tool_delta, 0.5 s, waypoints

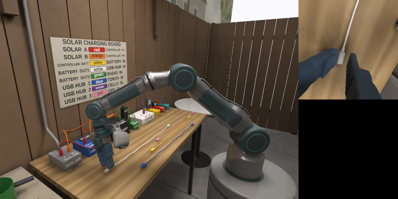R -172 478 645, 19 97 -16, 80 -25 -54, 21. Base. Camera 513, 0 27 96, 100 0 0

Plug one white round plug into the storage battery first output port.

R503494523500500500500 B500500500
